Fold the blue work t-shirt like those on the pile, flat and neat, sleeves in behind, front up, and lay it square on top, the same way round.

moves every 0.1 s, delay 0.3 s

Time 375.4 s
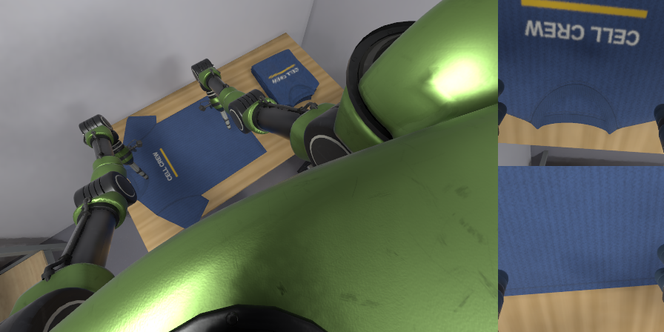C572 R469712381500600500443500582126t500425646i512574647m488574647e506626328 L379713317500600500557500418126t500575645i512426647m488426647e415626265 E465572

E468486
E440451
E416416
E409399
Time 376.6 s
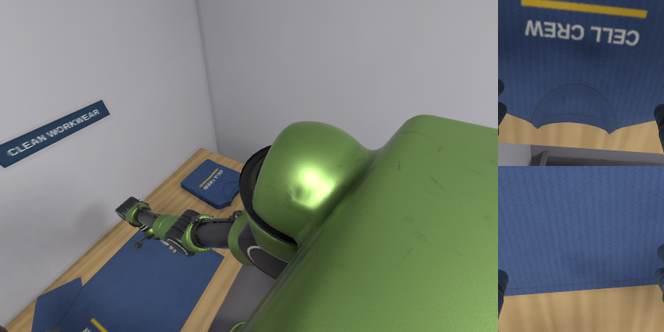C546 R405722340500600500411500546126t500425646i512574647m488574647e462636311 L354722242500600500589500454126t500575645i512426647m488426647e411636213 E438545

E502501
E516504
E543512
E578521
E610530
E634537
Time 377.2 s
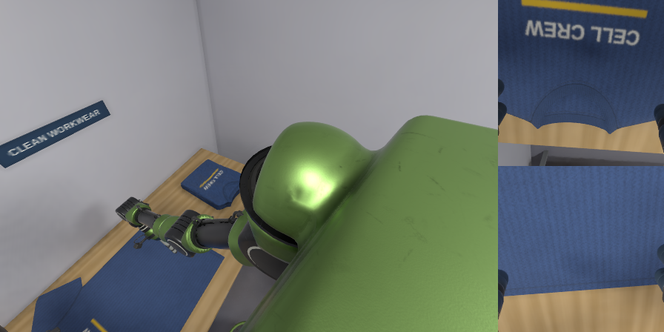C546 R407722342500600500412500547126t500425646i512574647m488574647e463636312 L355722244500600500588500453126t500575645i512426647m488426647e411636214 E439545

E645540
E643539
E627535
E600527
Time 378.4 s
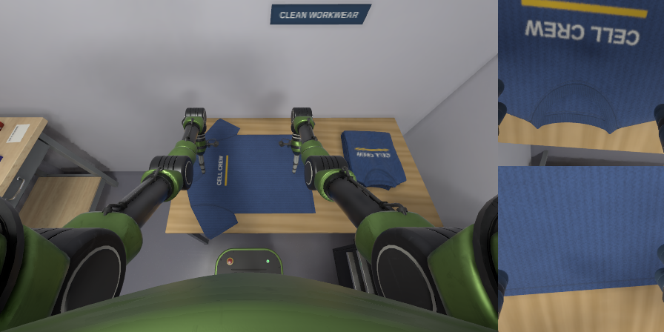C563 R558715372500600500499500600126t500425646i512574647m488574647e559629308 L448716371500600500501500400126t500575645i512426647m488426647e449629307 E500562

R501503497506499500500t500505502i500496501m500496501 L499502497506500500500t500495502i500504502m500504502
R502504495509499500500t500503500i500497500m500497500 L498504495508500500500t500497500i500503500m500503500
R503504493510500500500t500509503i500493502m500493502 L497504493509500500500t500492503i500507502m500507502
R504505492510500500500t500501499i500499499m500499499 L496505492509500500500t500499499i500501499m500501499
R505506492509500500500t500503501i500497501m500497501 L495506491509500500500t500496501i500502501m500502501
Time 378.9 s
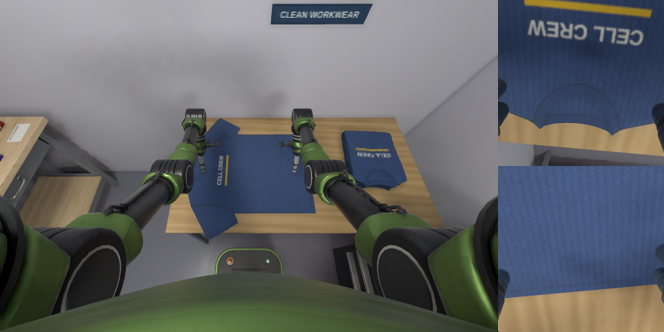C563 R559716372500600504498496600126t500428646i512571647m488571647e559631305 L448716370500600504501504400126t500572646i512428647m488428647e449631304 E500562

R507507491507500500500t500514503i500489503m500489503 L494507491508500500500t500485503i500510503m500510503
R509508489505500500500t500502498i500497499m500497499 L493508489506500500500t500498499i500503499m500503499
R512509486505500500500i500500498m500500498 L491509485505500500500i500503498m500503498
R515510484505500500500t500498496i500500497m500500497 L490510482505500500500t500501496i500500497m500500497
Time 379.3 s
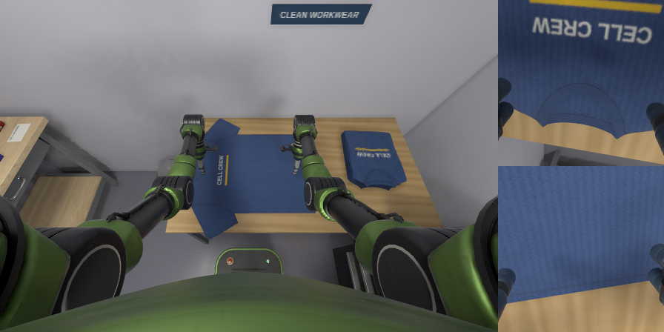C563 R560718370500599515498485599118t500432647i512568648m488568648e560640296 L447718369500599514501514401119t500568647i512432648m488432648e448639295 E500562

R518511481504500500500t500502499 L488511479505500500500t500500498
R519511479504500500500t500505500i500493500m500493500 L487511477504500500500t500494499i500507499m500507499
R520511478t500506500i500495500m500495500 L487512475503500500500t500495500i500505500m500505500
R520511478502500500500t500505500i500495500m500495500 L487512476t500495500i500508500m500508500
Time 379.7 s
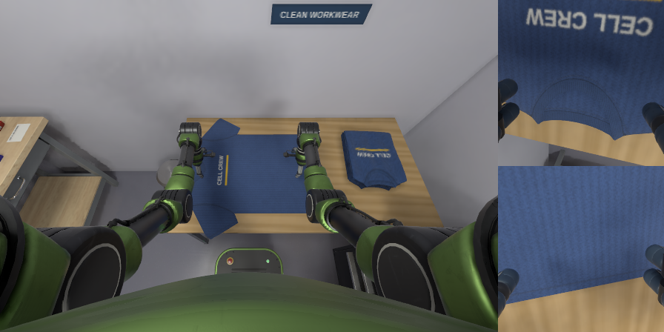C563 R565722366500598521499479598110t500436645i512563647m488563647e561644288 L444722364500598520501520402109t500563646i512437647m488437647e448644286 E500562

R518511478t500505500i500495500m500495500 L487512477t500494500i500506500m500506500
R516512478t500505500i500491500m500491500 L487512478t500491500i500509500m500509500
R515511479499500499500t500505500i500495500m500495500 L487511479498500500500t500495500i500505500m500505500
R514510479497500499500t500509500i500492500m500492500 L488510479497499501500t500495500i500506500m500506500
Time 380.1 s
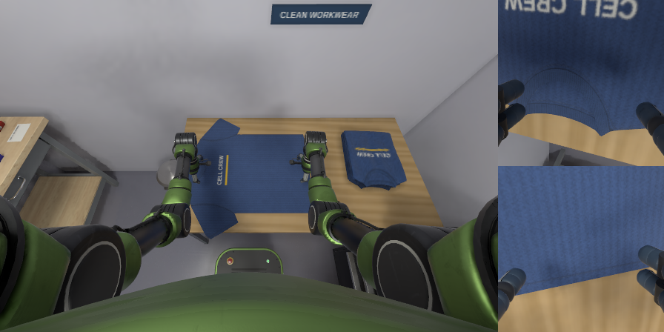C563 R571726359499597524499476597098t500442645i512557647m488557647e563648280 L439726357500597524501524403096t500558645i512444646m488444646e447649277 E500562

R513509481496500500500t500505500 L489509481495500501500t500495500i500505500m500505500
R512509481494500500500t500505500i500495500m500495500 L489509481494500500500t500495500i500505500m500505500
R510509482494500500500t500505500i500495500m500495500 L490509483494500500500t500495500i500505500m500505500
R509509484493500500500t500505500i500495500m500495500 L491509484494500500500t500495500i500505500m500505500
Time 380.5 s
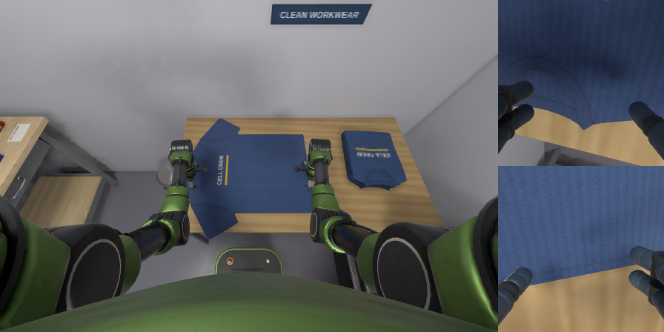C563 R577729352500598522498478598082t500450645i512549647m488549647e564651274 L435730350500598522501522402082t500551645i512452646m488452646e446651272 E500562

R507509485494500500500t500505500i500495500m500495500 L493508486494500500500t500498500i500501500m500501500
R506508487494500500500t500508500i500494500m500494500 L495508488494500500500t500488499i500509500m500509500
R504508488494500500500t500518498i500487499m500487499 L496508490494500500500t500497500i500502500m500502500
R503508491494500500500t500505500i500496500m500496500 L497508491494500500500t500490499i500508499m500508499
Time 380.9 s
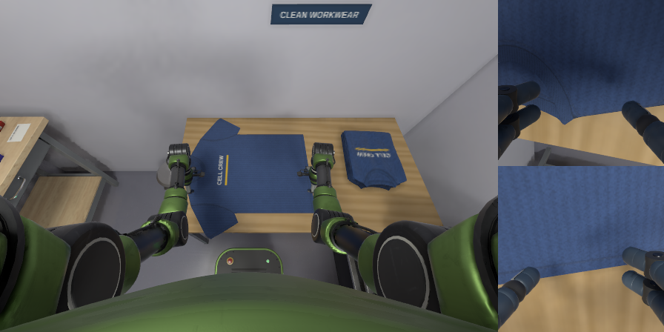C563 R580733346499599515498485599071t500455645i512543647m488543647e565651274 L432733344500599515501515401070t500545645i512457646m488457646e445651271 E500562

R502508492494500500500t500496500i500503500m500503500 L498507493494500500500t500503500i500498500m500498500
R502507494495500499500 L499506494495500500500
R501504496 L499504496t500505501
R500501497498500500500
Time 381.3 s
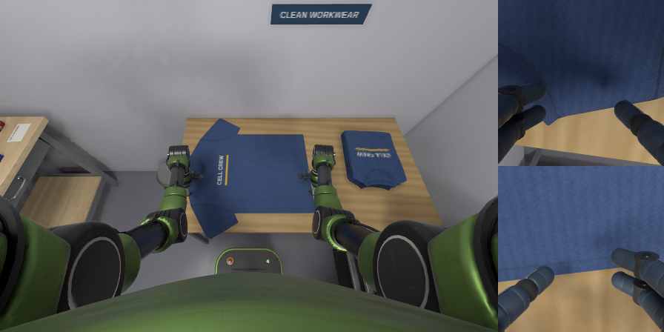C563 R582736343499600508498491600050t500468645i512534646m488534646e566650276 L430736341500600508501508400059t500538645i512462646m488462646e444651273 E500562

hold
R500499499 L500499498
hold
hold
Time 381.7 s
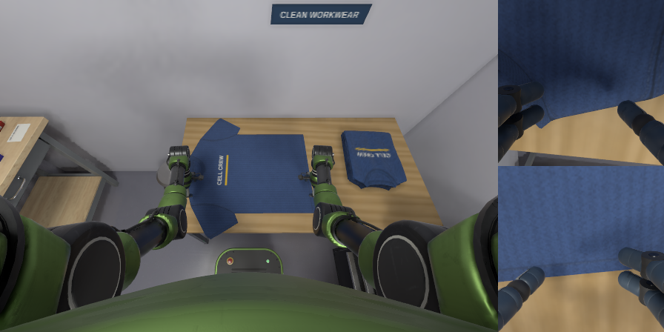C563 R582738341500600504498496600064t500459645i512540646m488540646e567649278 L430738339500600504501504400065t500542646i512460646m488460646e444650275 E500562

hold
hold
hold
hold
hold
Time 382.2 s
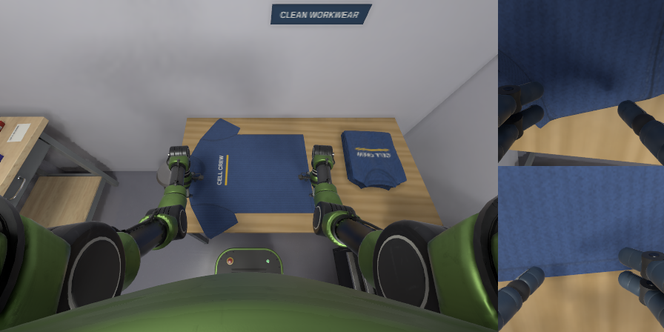C563 R582738342500600503498497600065t500459645i512541646m488541646e567649278 L430738339500600504501504400065t500542646i512460646m488460646e444650275 E500562

R500500498 L500500498
R500501496 L499501497499500500500
R500502494499501499500 L499502496498500500500
R501503493 L499503496
R501504493 L500504495498500500500
R501504494499500500500 L500504496
R501504494498500500500 L499504496
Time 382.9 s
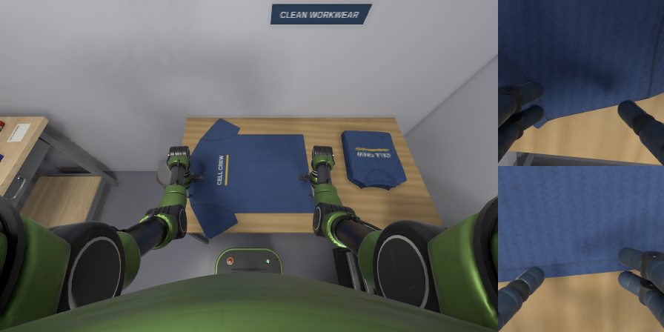C563 R582738341500600503499497600065t500459645i512541646m488541646e567649278 L430738339500600502501502400065t500542646i512460646m488460646e444650275 E500562

R500504494 L499505496499500500500
R500505495 L499506497
R500506497 L500506498
R500507498 L500506498
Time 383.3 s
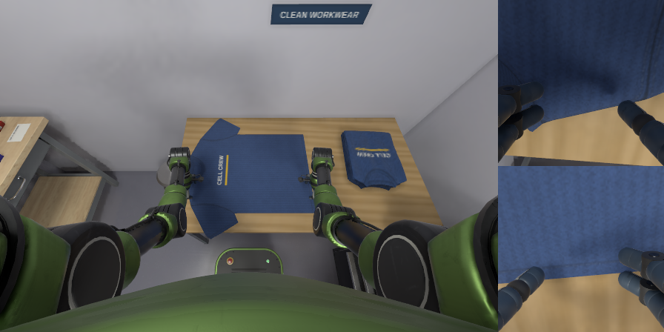C563 R583740339500600501499499600065t500459645i512541646m488541646e567649278 L430740337500600501501501400065t500542646i512460646m488460646e443649276 E500562

R500506498 L500506499
R500506499 L500506499
R500506498 L500506499
R500506499 L500506499
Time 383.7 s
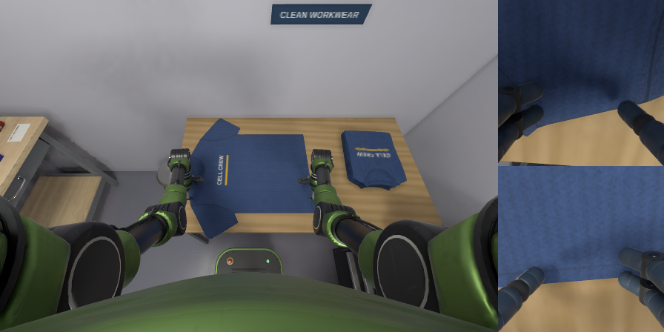C563 R583742338501600501499499600065t500459645i512541646m488541646e567649278 L430742337500600500501500400065t500542646i512460646m488460646e443649277 E500562

R500506499 L500505499
R500505499 L500504499
R500504499 L500504498
R500504499 L500504499
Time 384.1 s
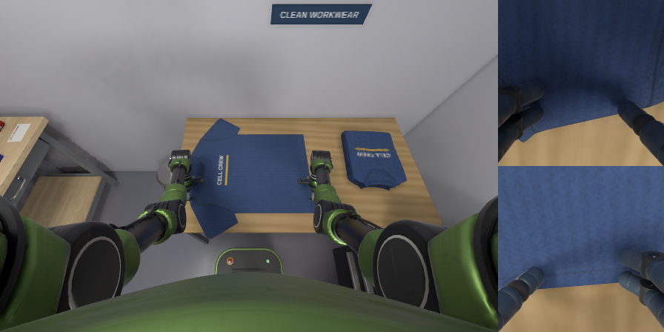C563 R583745338501600501499499600065t500459645i512541646m488541646e567648280 L430745337500600500501500400065t500542646i512460646m488460646e443648279 E500562

R500503499 L500504499
R500503499 L500503499
R500503499 L500503499
R500504499 L500503499
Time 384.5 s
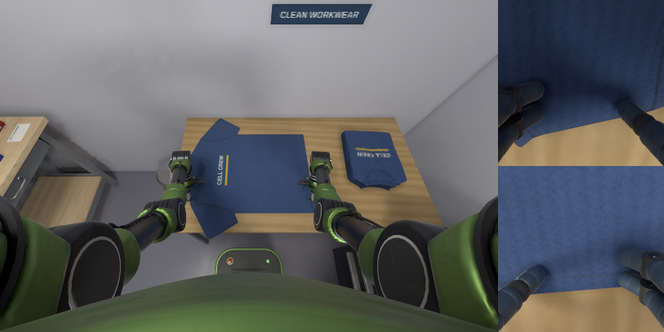C563 R583747338501600501499499600065t500459645i512541646m488541646e568648281 L430746337500600500501500400065t500542646i512460646m488460646e443648280 E500562

R500504499 L500504499
R500499499 L500499499
hold
Rt500500501
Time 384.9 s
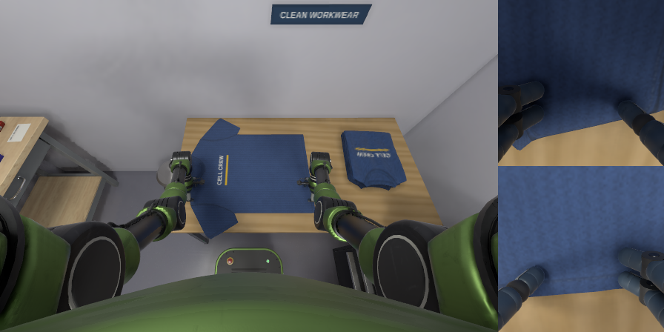C563 R583747338501600501499499600065t500459645i512540646m488540646e568647282 L430747337500600500501500400065t500542646i512460646m488460646e442647281 E500562

Ri500500501
Rm500500501
hold
hold
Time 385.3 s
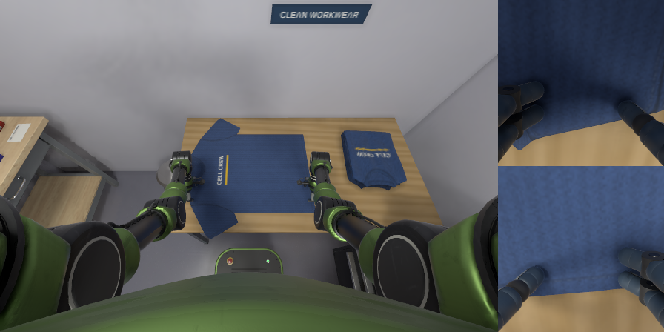C563 R583747338501600501499499600065t500458645i512540646m488540646e568647282 L430747337500600500501500400065t500542646i512460646m488460646e442647281 E500562

R500501499 L500501499m500500501
R500502499 Li500500501
L500501499
hold
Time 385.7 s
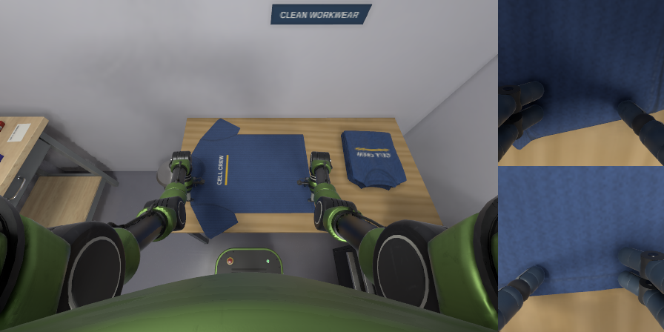C563 R583747338501600501499499600065t500459646i512540647m488541647e568647282 L430747337500600500501500400065t500542646i512460646m488459646e442647281 E500562

Rt500509499i500494499m500494499 L500502499t500492499i500506499m500506499
Rt500516497i500488498m500488498 Lt500484497i500512498m500512498
Rt500521495i500483497m500483497 Lt500479495i500516497m500516497
Rt500516496i500485498m500486498 Lt500484497i500514498m500514498
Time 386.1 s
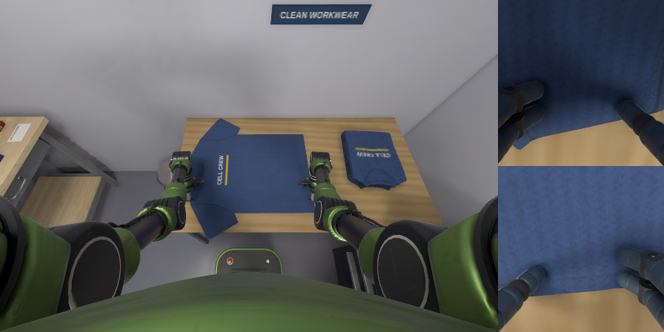C563 R583747338501600501499499600065t500459646i512540647m488540647e568647283 L430747337500600501501501400064t500542646i512460647m488460647e442647282 E500562

R500501498t500508499m500491499 Lt500492499
R500501498t500502502i500495501m500495501 Lt500499502i500505501m500505501
Rt500499502i500498501m500498501 L500501498
R500501498t500498502 Lt500502502i500501501m500501501
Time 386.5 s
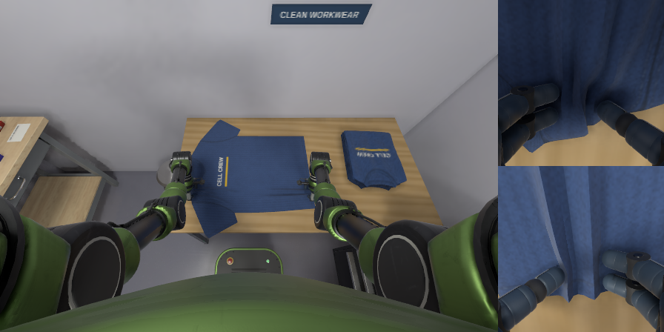C563 R583748338501600501499499600032t500477642i512526645m488526645e568647282 L430748337500600501501501400033t500523642i512473645m488473644e442647281 E500562

Ri500499501m500499501 L500502498i500501501m500501501
R500502498i500500501m500500501 Lt500502501
Rt500498501 Li500500501m500500501
Rt500498501 Lt500502501
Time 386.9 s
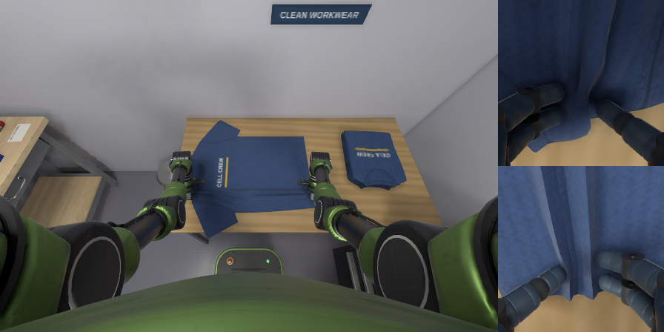C563 R583748338501600501499499600027t500479644i512523645m488523646e568647283 L430748338500600501501501400027t500522644i512477645m488477645e442647282 E500562

Rt500495501i500503501m500504501 Lt500505501i500497501m500497501
R500502498499500500500t500490502i500508501m500508501 L500502497t500510501i500492501m500492501
Rt500487502i500511501m500511501 Lt500512501i500489501m500489501
R500502498t500488501i500511501m500511501 L500501498t500512501i500489501m500489501
Rt500489501i500510501m500510501 Lt500510501i500490501m500490501
Rt500491500i500509500m500508500 Lt500507501i500491501m500491501
R500501499t500493500m500507500 Lt500505501
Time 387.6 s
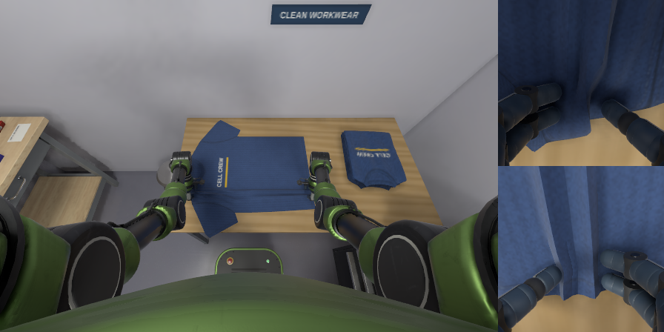C563 R583747339501600501499499600037t500473645i512527646m488527646e568647283 L430747337500600501501501400038t500529645i512473646m488473646e442647282 E500562

Rt500499500i500502500m500502500 Lt500501500i500498500m500498500
R500502499t500510499i500492500m500492500 Lt500490498i500508499m500508499
Rt500524495i500482497m500482497 Lt500478495i500518497m500518497
Rt500534489i500473494m500473494 Lt500468489i500526494m500526494
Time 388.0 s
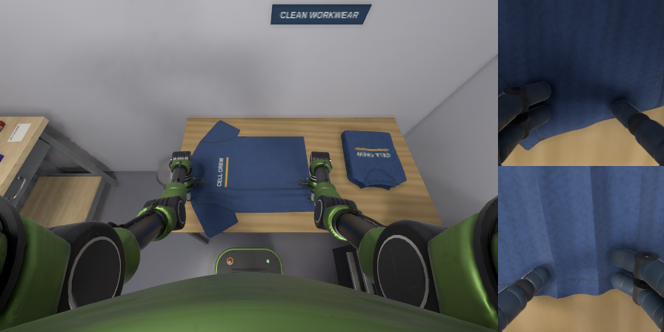C563 R583747338501600500499500600055t500463645i512535646m488535646e568647283 L430747337500600500501500400055t500537646i512465647m488465646e442647282 E500562

R500501498t500529488i500475493m500475493 Lt500474490i500523494m500523494
Rt500515494i500484496m500484496 L500500499t500487496i500514497m500514497
R500500499t500502502i500494500m500495500 L500500499t500500503i500504501m500504501
Rt500495506i500500503m500501503 L500501499t500505505i500499502m500499502
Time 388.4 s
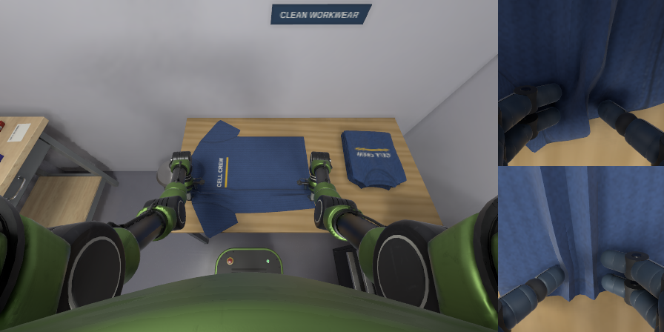C563 R583748338501600500499500600021t500483641i512521644m488521644e568647283 L430748337500600500501500400021t500518641i512479644m488479644e442647281 E500562

R500502499t500494506i500502503m500502503 L500502499t500505505i500498502m500499502
Rt500494504m500502502 L500503499t500505504i500498502m500498502
Rt500495503i500502502m500502502 Lt500504503i500497503m500497503
L500503499499500500500t500505502
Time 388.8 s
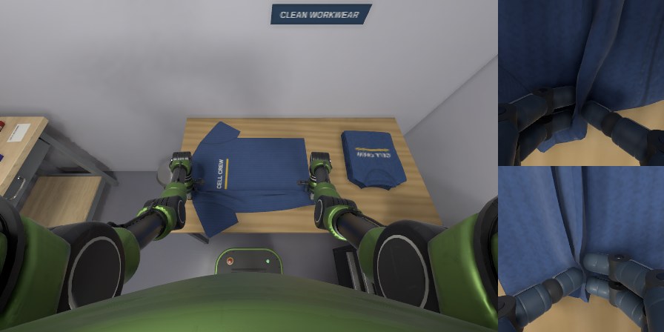C563 R583748338501600500499500600000t500493638i512511642m488510642e568647283 L430748337500600500501500400002t500509639i512489643m488489643e442647282 E500562

Rt500496502i500503502m500503502 Lt500505502i500496502m500496502
Rt500493502i500506502m500507502 L500502499t500508502i500493502m500493502
Rt500487503i500512502m500512502 L500502498t500513503i500487503m500487503
R500502499t500485502i500515502m500515502 Lt500515503i500484503m500484503
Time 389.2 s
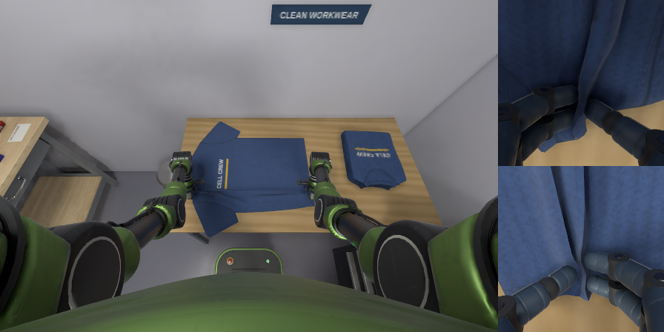C562 R583748339500600500499500600006t500488643i512512644m488512644e568647284 L429748338500600500501500400005t500512642i512489644m488489644e442646283 E500562

R499502498t500485502i500515502m500515502 Lt500514502i500484502m500484502
R499502498t500487502i500513502m500513502 L500502499t500512502i500486502m500486502
Rt500490501i500511501m500511501 Lt500510501i500487501m500487501
Rt500492501i500510501m500509501 L500502499t500508501
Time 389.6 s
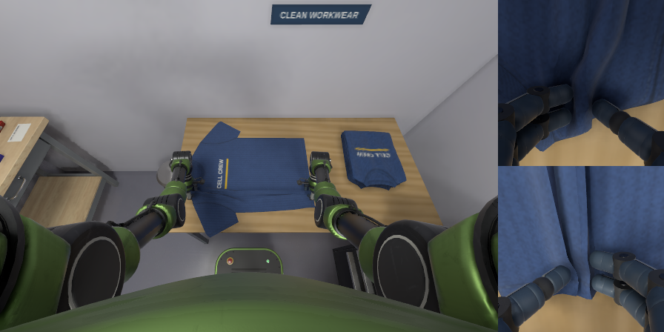C562 R583748339501600500499500600020t500481644i512518645m488518645e568647284 L430748338500600500501500400020t500520644i512483645m488483645e442646283 E500562

R500502499t500497501i500503501m500503501 Lt500503501i500496501m500496501
Rt500510498i500492499m500492499 Lt500489498i500508499m500508499
Rt500524493i500481496m500481496 L501501499t500476493i500519496m500518496
Rt500534485i500473491m500473491 Lt500466485i500527491m500527491
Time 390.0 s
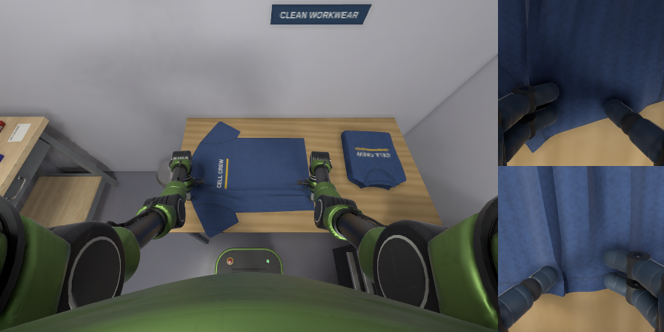C562 R583747339501600500499500600041t500470645i512528646m488529646e568647284 L429747338500600500501500400041t500530645i512472646m488471646e442647283 E500562

Rt500528487i500476492m500476492 L501501498t500473487i500523492m500523492
Rt500513495i500486496m500487496 L500500499t500488496i500513497m500513497
R500499498t500504501i500494500m500494500 L500501498t500496501i500506500m500507500
R500501498t500499503i500498501m500498501 Lt500501503i500502501m500502501
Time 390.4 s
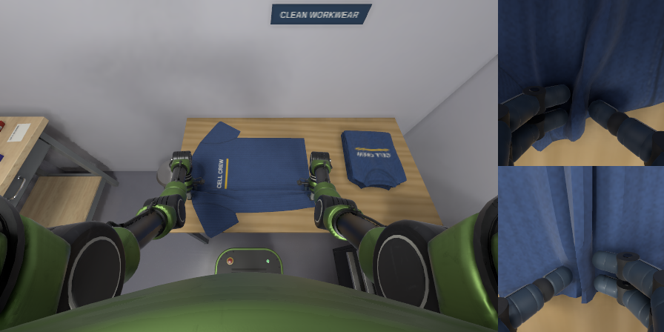C563 R583748338501600500499500600007t500490639i512514643m488514643e568647283 L430748337500600499501499400006t500510639i512487643m488486642e442647282 E500562

R500502498t500497503i500500501m500500501 L500502498t500502503i500501501m500501501
R500503499t500496503i500501501m500500501 L500503499t500504503i500500501m500500501
Rt500496503i500502502m500502502 Lt500504503i500499502m500499502
Rt500495503i500503502m500503502 L500502498t500504502i500498502m500498502
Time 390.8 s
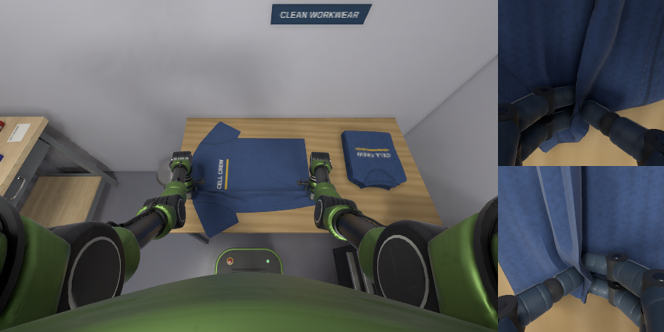C563 R583748338501600500499500600000t500493640i512510643m488510643e568647283 L430748337500600500501500400001t500508640i512489644m488489644e442647282 E500562

Li500497502
Rt500494502i500506502m500505502 L500502498t500505502i500495502m500495502
R500502498t500490503i500509503m500509503 Lt500508502i500492502m500492502
Rt500489503i500511503m500510503 Lt500510502i500490502m500490502
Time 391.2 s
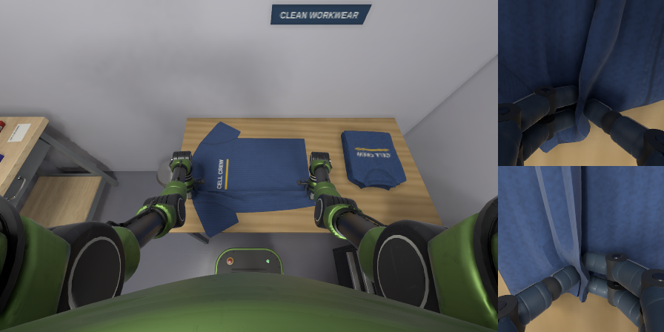C563 R583748339501600500499500600003t500490642i512510644m488510644e568646284 L430748338500600500501500400004t500511643i512490644m488490644e442646283 E500562

Rt500489503i500511502m500510502 L500502499t500510502i500489502m500490502
Rt500490502i500510502m500510502 L500502499t500509502i500490502m500490502
R499503499t500491502i500509502m500509502 L500502499t500508502i500491502m500491502
R499502499t500491502i500508502m500508502 L500502499t500507502i500492502m500492502
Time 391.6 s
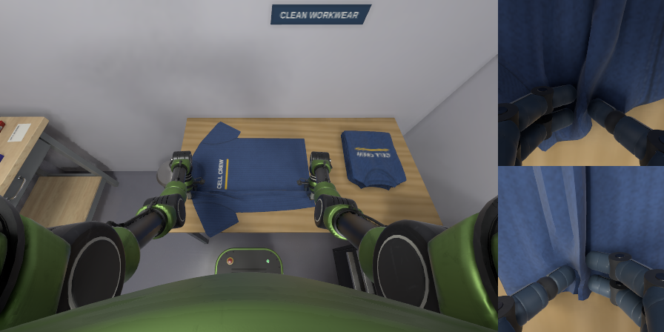C562 R583748339501600500499500600012t500485644i512514645m488514645e568647284 L430748338500600500501500400012t500516644i512487645m488486645e442646283 E500562

Rt500496501i500504501m500504501 Lt500503501i500496501m500496501
Rt500509498i500494499m500494499 L500502498t500491498i500506499m500506499
R500502498t500521492i500484495m500484495 L500502498t500480492i500515495m500515495
Rt500530485i500476491m500476491 Lt500472487i500522492m500522492
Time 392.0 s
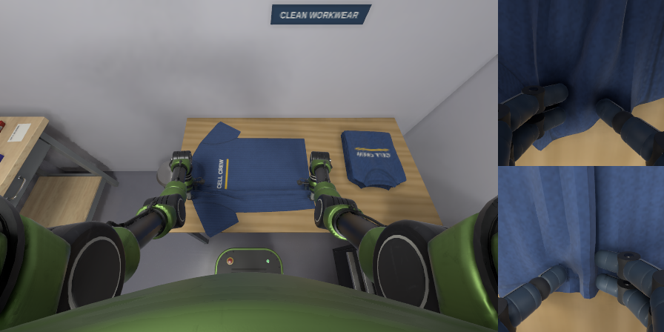C562 R583747339501600500499500600025t500478645i512521646m488521646e568647284 L430747338500600500501500400026t500522645i512480646m488479646e442646283 E500562

Rt500526486i500478491m500478491 Lt500477487i500520492m500520492
R500500499t500514493i500486495m500486495 Lt500486494i500513496m500513496
R500500498t500508497i500491497m500491497 L500500498t500490496i500509497m500509497
R500501498t500505500i500495499m500494499 L500501498t500493498i500507499m500507499
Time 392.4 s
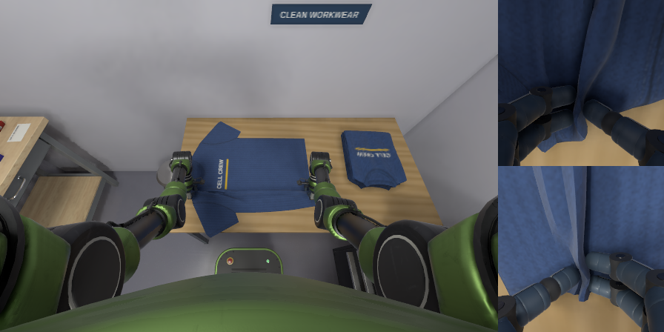C563 R583748338501600500499500600000t500494639i512510643m488510643e568647283 L430748337500600499501499400001t500508640i512490643m488489643e442647282 E500562

Rt500501501i500498500m500497500 L500502499t500496499i500505499m500505499
R500502499t500499502i500499500m500499500 L500503499t500499500i500502500m500502500
Rt500497503i500500501m500500501 Lt500501502i500500501m500501501
Rt500496503i500501501m500501501 L500502498t500502502i500499501m500499501
